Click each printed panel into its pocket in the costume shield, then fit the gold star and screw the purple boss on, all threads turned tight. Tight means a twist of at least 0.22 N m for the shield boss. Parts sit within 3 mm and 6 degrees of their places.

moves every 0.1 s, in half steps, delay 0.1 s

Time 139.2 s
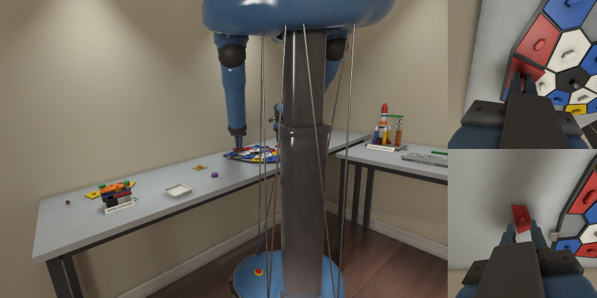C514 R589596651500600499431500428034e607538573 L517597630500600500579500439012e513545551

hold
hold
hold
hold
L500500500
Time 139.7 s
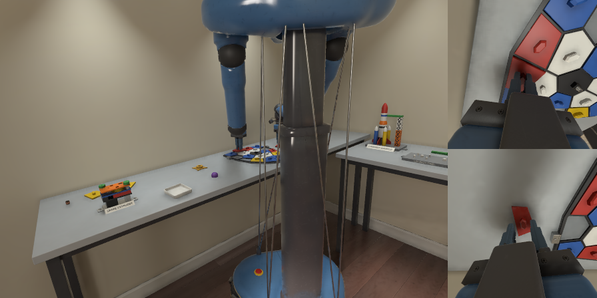C514 R589597651500600500431500427034e607538573 L517597630500600500579500439012e513545551

hold
R499500499 L499502499
R497502497 L497504497
R497504497 L499504496
L500504497
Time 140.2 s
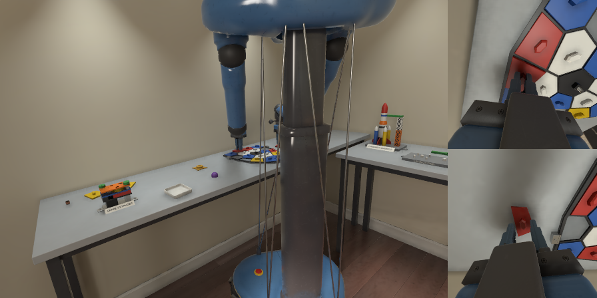C514 R589598651500600500431500427034e607538573 L516598630500600500579500439012e513545550

R500502500 L500508500
R500502500 L500512500
R500502500 L499516499
R500502500 L499522499
R500504500 L499530499
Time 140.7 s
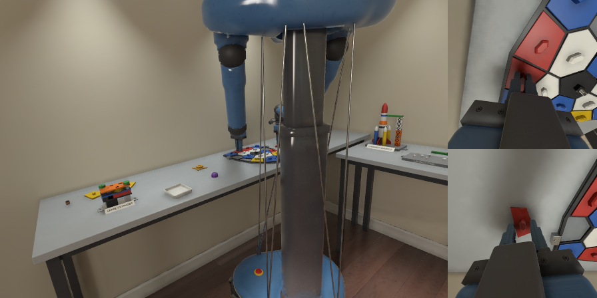C514 R589598650500600500431500427034e607538573 L516600630500600500579500439012e513545550

L499536499
R499506504 L500536497
hold
R497512506 L500524497
R497518506 L499508496
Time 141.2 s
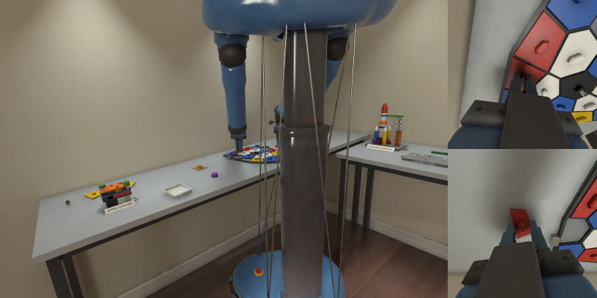C514 R589599650500600500431500427034e607538573 L516600630500600501579501439012e513545550

R499516504 L500500497
R501508501 L500496497
hold
hold
hold
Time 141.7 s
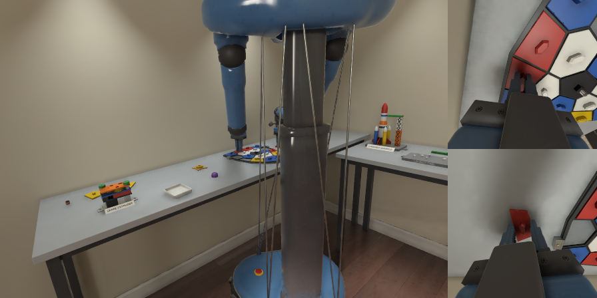C514 R589602651500600500431500428034e607539573 L516600630500600500579500439012e513545550

R500500500
L500498500500500500500
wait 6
L500500500
hold
R499500499500500500466 L500500500500500500522
hold
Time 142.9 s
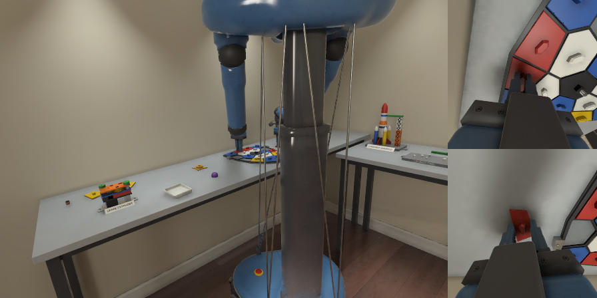C514 R589602651500600500431500427034e607538573 L516600630500600500579500439012e513545550

R500500500
hold
hold
hold
hold
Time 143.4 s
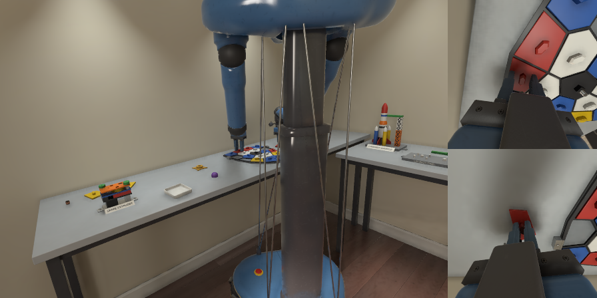C514 R589602651500600500431500427012e607538573 L516600630500600500579500439034e513545550

hold
R500492500 L500490500
R500474500 L500472497
R497460497501494501500 L492458491
R489454486500482500500 L475454477500496500500
R478458474500468500500 L452464460500490500500
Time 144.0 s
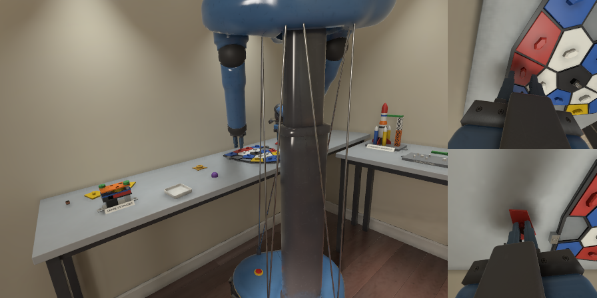C514 R588594650500600500436500423012e607539571 L514593628500600500580500440034e512546548

R465470467500454500500 L429482444500484500500
R458486460500442500500 L410496431500482500500
R455494454500436500500 L399500422500480500500
R452498451499432499500 L395500418497478500500
R451500453499430499500 L395500418499478501500
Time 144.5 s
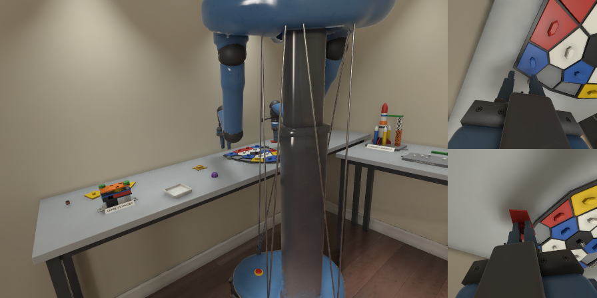C514 R575590637500600500493500400012e603543564 L486590606500600500590500457034e506551533

R451502453500430500500 L395500418499478501500
R452500451500432500500 L395502418499478501500
R452500451500432500500 L395502418500478500500
R452500451499430501500 L393500417500478500500
R452500451499430501500 L393500417499478501500
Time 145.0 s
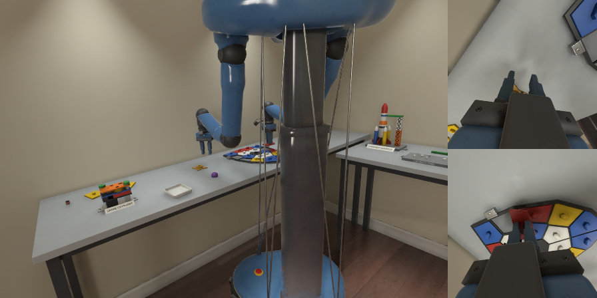C514 R563590625500600500551500414012e601546555 L461590586501600501597499475034e503553521

R451498453500430500500 L392500418499478501500
R451500453500432500500 L392500418499478501500
R452500454500432500500 L392500418499478501500
R452500451499430499500 L392502418499478501500
R452500451499430499500 L391500417499478501500
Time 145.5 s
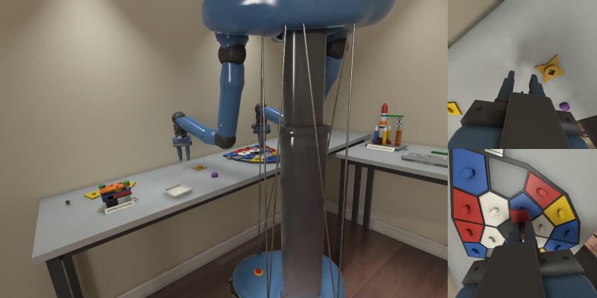C514 R550590612500600501593500464012e598548549 L432590563501600501600499496034e496552520

R452500451500430500500 L391500417497478503500
R452500451499432501500 L391500417497478503500
R451500453499432501500 L392500418499478501500
R451498453500430500500 L392498418499478501500
R451498453500430500500 L391498417499478501500
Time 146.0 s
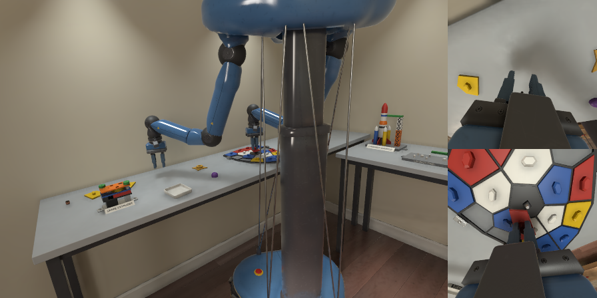C514 R536590598500600501595500530012e594548545 L402591540501600500599499517034e478547519

R451500453500432500500 L391498417500478503500
R457504456500436500500 L396502422500478503500
R464510463500444500500 L413506434499482501500
R472518471499458501500 L435512451500488500500
R483526483499474501500 L457522470500492500500
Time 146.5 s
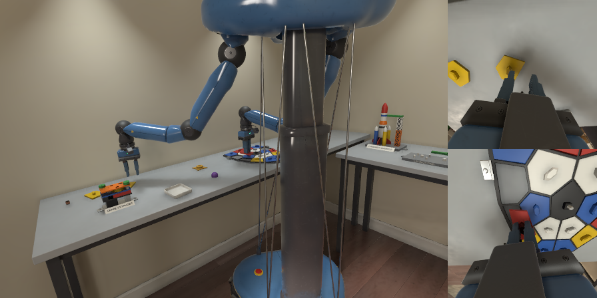C514 R525593587500600500565500576012e590548542 L378592520501600501594499534034e457537514

R492528491500486500500 L476526484499494501500
R499522496 L490520496
R500512500 L497512500
R500506500
L500502500
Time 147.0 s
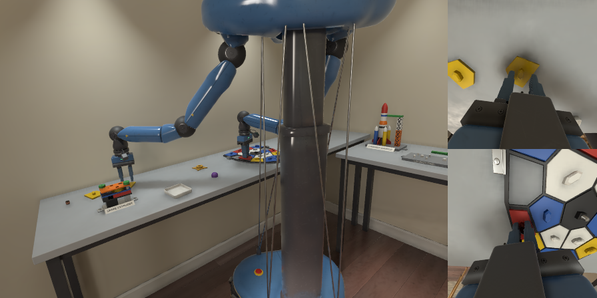C514 R524598586500600500560500580012e590548541 L375597518500600500593500536034e454534513

hold
hold
R500502500 L497500500
R500506500 L496500499501502501500
R500510500 L496502499
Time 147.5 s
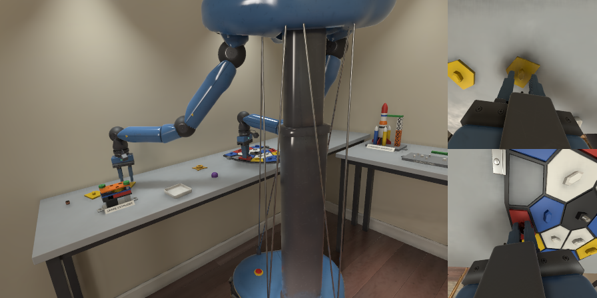C514 R524599586500600500560500580012e590548541 L374598518500600500593500536034e454534513

R500514500
R500520500 L500502500
R501522499 L500502500
R501530499 L500504500
R501536499 L499504501
